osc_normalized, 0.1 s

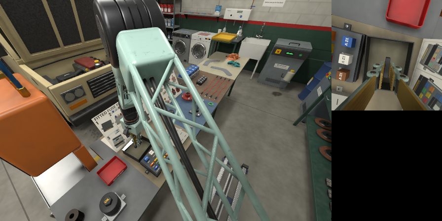R 364 745 75, 0 0 -100, -12 99 0, 13. Camera 47 260 871, 60 44 -67, 59 -80 0

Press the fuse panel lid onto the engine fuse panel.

[0.000, 0.000, 0.000, 0.000, 0.000, 0.000, 1.00]
